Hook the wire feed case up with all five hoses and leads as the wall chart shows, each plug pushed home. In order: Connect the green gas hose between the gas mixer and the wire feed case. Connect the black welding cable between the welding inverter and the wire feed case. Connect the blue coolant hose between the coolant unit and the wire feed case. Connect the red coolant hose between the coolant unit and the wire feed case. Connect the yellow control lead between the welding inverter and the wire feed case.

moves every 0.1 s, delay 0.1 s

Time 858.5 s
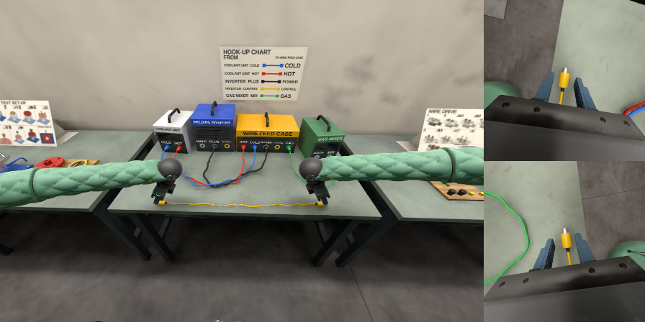C540 R592656365550587501502500400039e668557311 L404656366450587502504500600040e325577304 E503540

R501518499500503500500 L500517502500497500495
R501516499501501500503 L501516500
R500513498501500500503e494506507 L500513499
R500507498500500500494 L500507498
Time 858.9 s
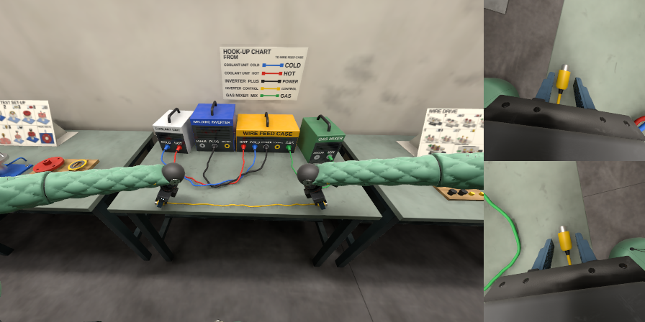C540 R593664365550587499499500400042e667562312 L404664367450587500500500600038e327581305 E503540

hold
hold
R500499499500500500463 L501498499500500500463
hold
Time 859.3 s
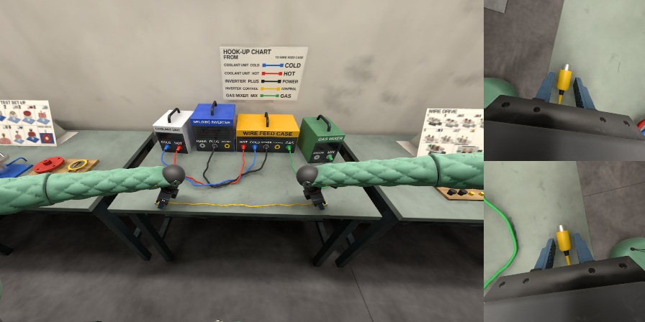C540 R593665365550587499498500400026e666562313 L404665367450587500500500600038e327581305 E503540

hold
hold
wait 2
R499488500 L503488500
R496477502500499501500 L506477501500502500500
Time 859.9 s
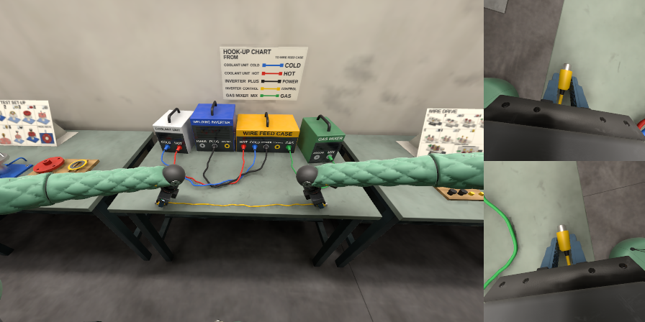C540 R592665365550587499498500400021e666562313 L404665367450587500500500600022e327581305 E503540

R492468507500493501500 L512467507500507500500
R489464512500487500500 L518461514500513500500e508486517
R488461517501483499500 L522458519500517500500
R487463519501482500500 L523460521501518500500
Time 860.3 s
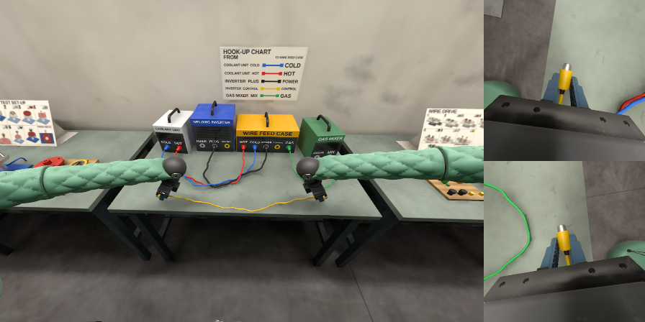C540 R589653368549587504508500400021e666556313 L409653370451587505511500599022e328577308 E503540

R486468523500482500500 L526467525501518500500
R486473528500483500500e487483514 L528474529500518501500
R486483532500483500500 L529485533500518501500
R486489536501482500500 L530493537500518500500
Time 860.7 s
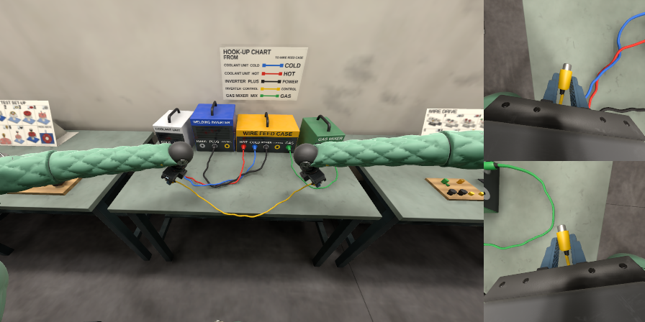C540 R583640378547587517534500406021e664548316 L420639381454587519537500593022e333572317 E503540

R485495539501482500500 L532498540501518500500
R485499542501482500500 L533500541501518500500
R485502542501483500500e481499519 L533502541501518500500e526498527
R484502542501483500500 L533502542501519499500e527498526
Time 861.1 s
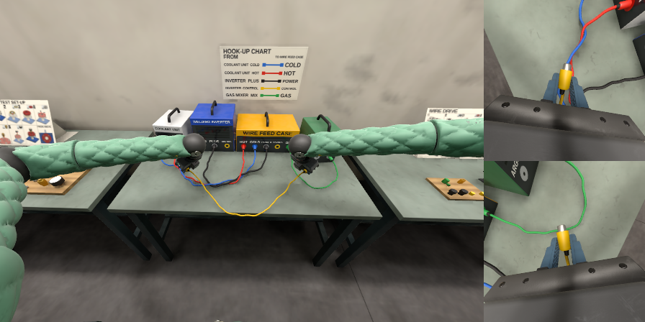C540 R577638395541586529558500418021e658545322 L433638398460586530560500580022e343572327 E503540

R484501542501482501500 L532501541501518499500
R484502542501482501500 L532502540500518500500
R485502542501483500500 L533502540500518500500
R484502542501482500500 L533502541501518500500
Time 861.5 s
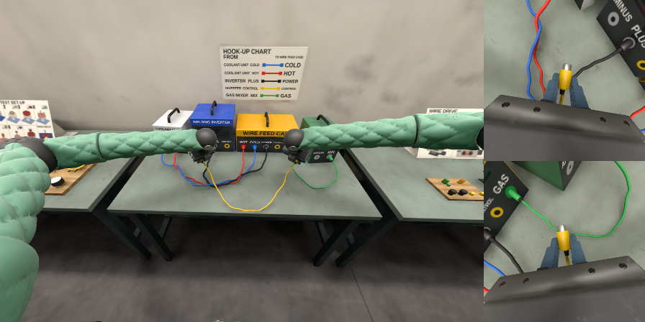C540 R570639414532586539577500436021e651545328 L447640416469586540580500561022e353571337 E503540

R484502543501482500500 L534502542501519499500
R484502542501482500500e478505518 L533501541501519499500
R484502541501482501500e476505519 L532501540501518499500
R484502540501483501500e478509517 L532502539501518500500
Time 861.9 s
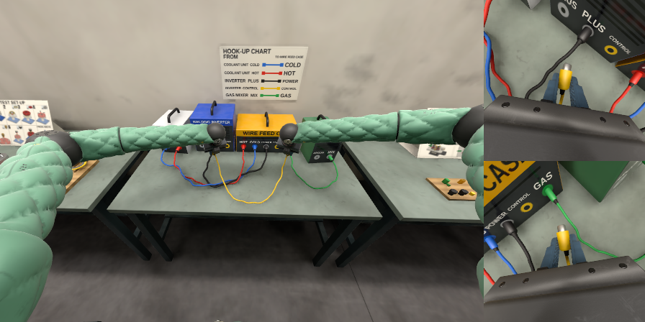C540 R563641433521586546591500459021e644546334 L462641435481586547593500536022e364571345 E503540

R486508535500483500500 L530507535501518500500
R489516528500483500500 L524515529501517499500
R492524519501483501500 L515524520500516499500
R496527511501486501500 L506529512500514500500
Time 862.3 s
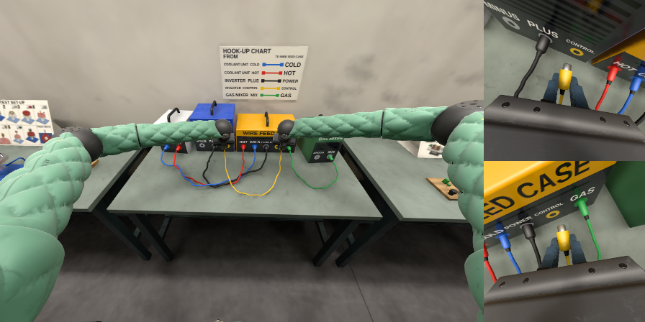C540 R557645448509586550599500483021e637548339 L474645450494586550599500511022e375572351 E503540

R499522507501492500500 L501523508501509500500
R500513508 L500514508
R500505504500499500500 L500505505
hold
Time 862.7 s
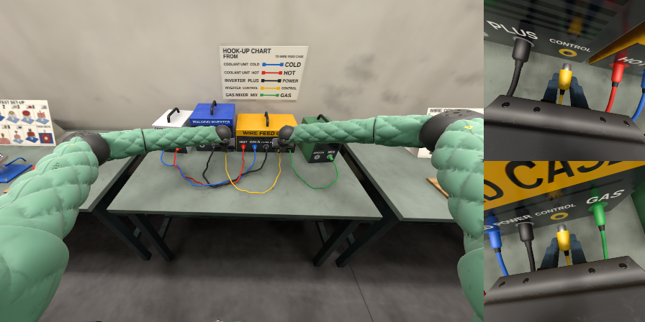C540 R556655453501586551600500497021e635554340 L476655455501586551600501497022e377577351 E503540

L499498499
hold
hold
hold
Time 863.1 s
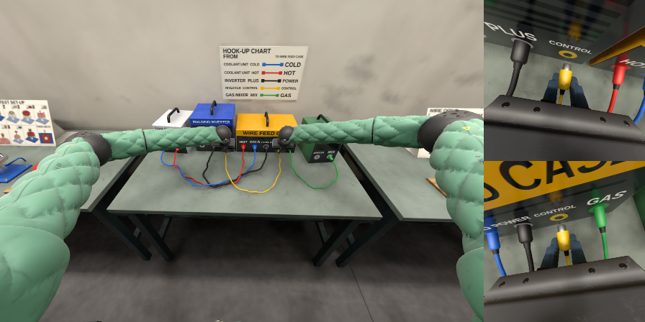C540 R556655453501586551600500497021e635555340 L476656456501586551600500497022e378577352 E503540

hold
R500499499
R499499499
hold
hold
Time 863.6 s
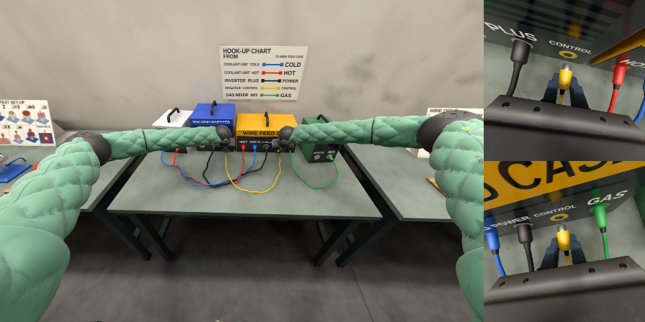C540 R556655454501586551600501497021e635555340 L476656456501586551600500497022e378577352 E503540

hold
R500498501 L499498501
R500499505 L498498506499501499500
R499499509500499499500 L498498509
R499499510 L498499510
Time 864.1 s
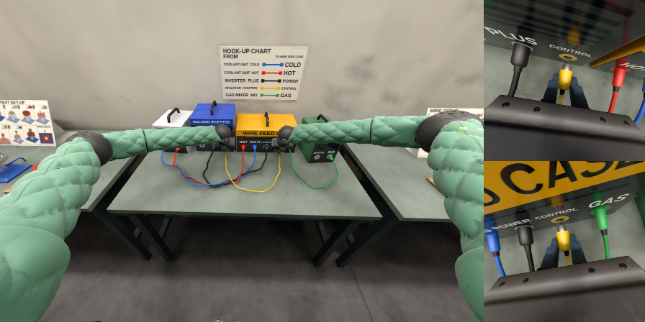C540 R556656455501586551600500497021e634555341 L476656458502586550600500497022e378577352 E503540

R500498510500500500500 L499499510
R501498509 L500498510
R500498509 L500499509
L500499508
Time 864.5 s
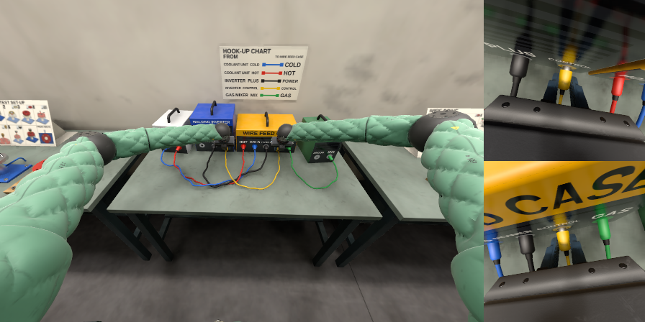C540 R556656460501586551600500498021e631556343 L475656462502587550600500497022e380577353 E503540

R500498505 L500499506
R500498505
R500498506 L500499505
R499498506 L500499505
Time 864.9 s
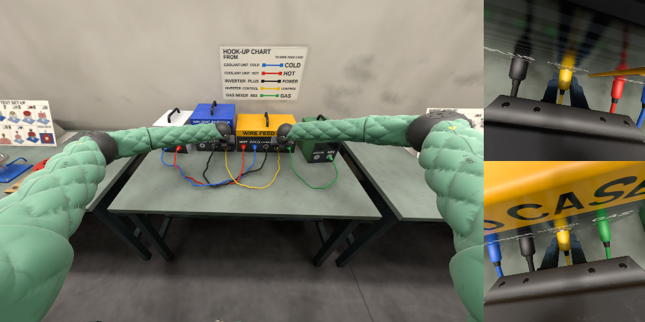C540 R556656461501587550600500498021e630556344 L476656464502587549600500497022e382577355 E503540

L500499505
R499498505 L500499505
L500499506
R500498506 L500499507
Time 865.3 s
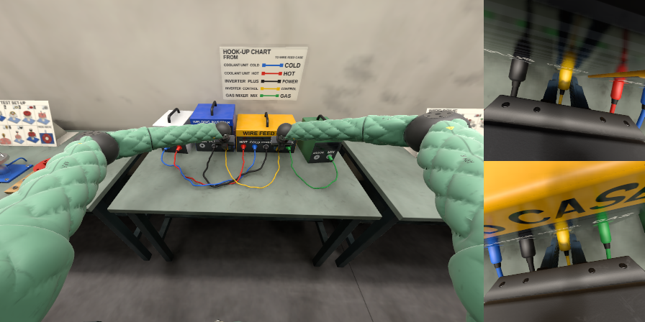C540 R556656462501587550600500497021e629556345 L475656464502587549600500497022e382577355 E503540

R500498507
hold
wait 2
R500499504 L500499504
R499499501 L500499501
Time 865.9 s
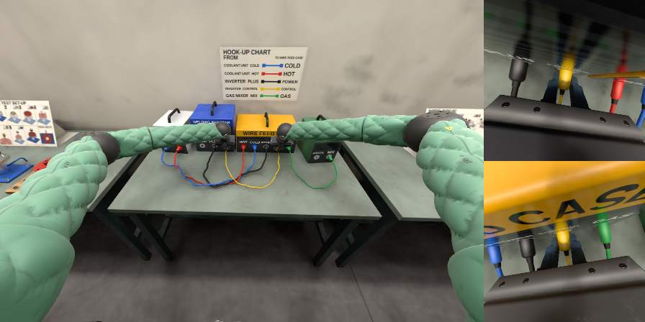C540 R556656462501587549600500497021e629557346 L476656465502587549600500497022e383578356 E503540

R499499499 L500499499
R499498497 L500499497
L500499497
hold
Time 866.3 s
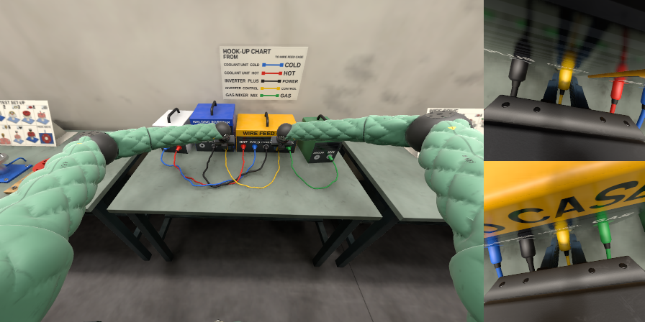C540 R556656461501586551600500497021e630556343 L475656463502587550600500497022e381577354 E503540

R499498497
hold
hold
R499498498 L500499498
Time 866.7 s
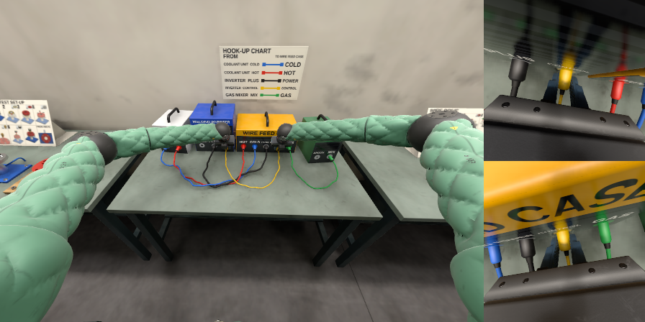C540 R556656460501586551600500498021e631556342 L475656463502586550600500497022e381577353 E503540

R499498499500500500515 L500499499500500500515
hold
hold
hold
R500498498 L500497498
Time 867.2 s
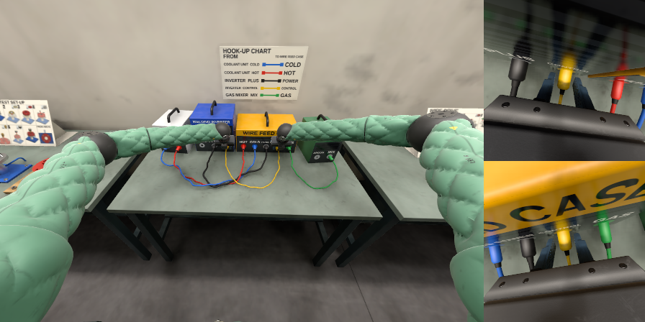C540 R556656460501586551600500498036e631556343 L476656463502586550600500497037e381577353 E503540

R500490492 L499489492
R501480485 L498480486
R502471479 L496472480
R504468475 L494468475
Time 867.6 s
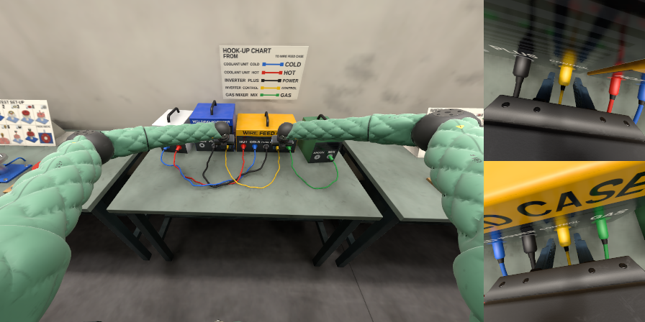C540 R556652457501586551600500498036e633554341 L475652460502586550600499497037e378575352 E503540

R507465470499500500500 L492464471
R509464467 L490463468
R509464467e518483485 L490464468
R508466468499500500500e515482486 L490465470
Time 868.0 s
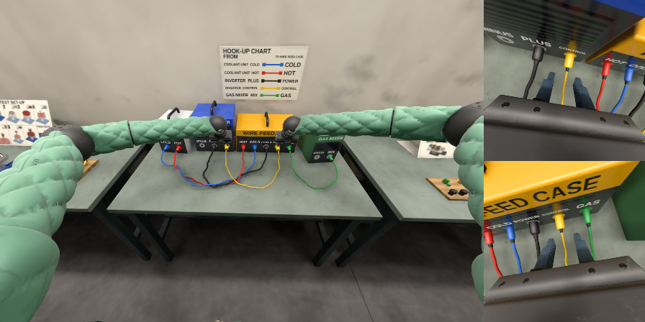C540 R558638446501586551600500498036e643546334 L472638449502586551600500497037e368568348 E503540

R506473476e509488491 L492473476499500501500
R504483484 L494482484
R502490492 L498490492
L499498497
